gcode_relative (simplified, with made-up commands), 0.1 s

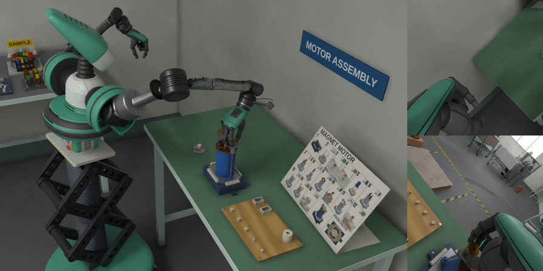R 373 -528 233, -1 0 -100, -100 -8 1, 18, tips 13 28 124, 23 59 125, 6 61 125, -10 42 56, -22 42 51. L 411 185 338, -1 0 -100, -91 42 1, 8, tips 15 -31 124, 15 -63 126, 7 -44 74, -10 -40 66, -22 -39 59. Base. Camera -631 -1512 1161, 55 64 -54, 77 -64 3

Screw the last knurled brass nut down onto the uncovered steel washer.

T1 G91 G1 X0.0 Y0.0 Z0.0 A0.0 B0.0 C0.0 S3.5
T1 M100 (thumb) -3.6 -9.0 3.1
T1 M100 (index) 0.1 1.1 1.0
T1 M100 (middle) 0.1 3.9 2.0
T2 G91 G1 X0.0 Y0.0 Z0.0 A0.0 B0.0 C0.0 S7.3
